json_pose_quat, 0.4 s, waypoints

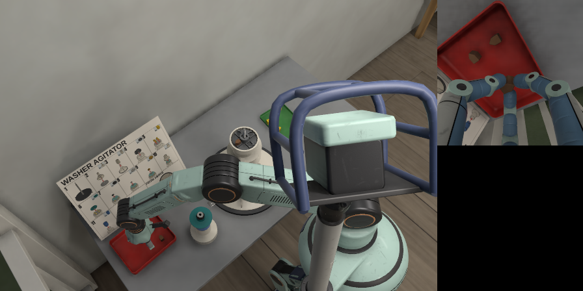R 430 460 82, 1 0 -100, -44 90 0, 13, tips 0 -15 146, 12 7 145, -13 7 146. Base. Camera -125 540 1463, 41 -33 -85, -69 -73 -5
{"arm": {"position": [0.430, 0.460, 0.082], "rotation": [0.004, -0.226, 0.974, 0.000], "gripper": 0.013, "thumb": [0.000, -0.015, 0.146], "index": [0.012, 0.007, 0.145], "middle": [-0.013, 0.007, 0.146]}, "base": [0.000, 0.000, 0.000]}

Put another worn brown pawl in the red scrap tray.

{"arm": {"position": [0.429, 0.461, 0.072], "rotation": [0.002, -0.226, 0.974, -0.004], "gripper": 0.000, "thumb": [0.000, -0.008, 0.142], "index": [0.007, 0.004, 0.142], "middle": [-0.005, 0.000, 0.141]}, "base": [-0.001, 0.000, 0.000]}
